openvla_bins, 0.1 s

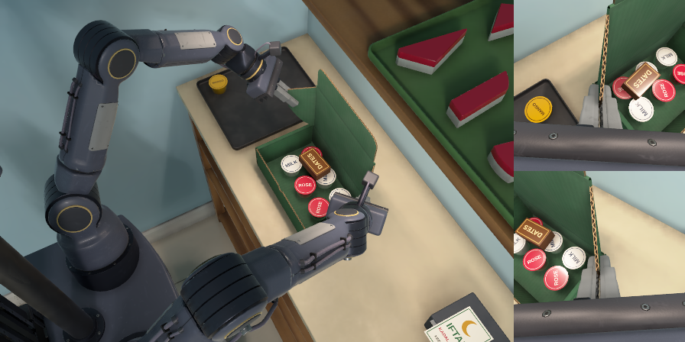R 229 65 1144, 32 -20 93, 92 30 -25, 2. L 89 -173 1302, 73 49 48, -25 84 -49, 2. Base. Camera 1194, -6 -52 -85

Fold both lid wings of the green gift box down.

126 127 129 129 136 141 0 128 131 126 127 121 116 1 128 128 128
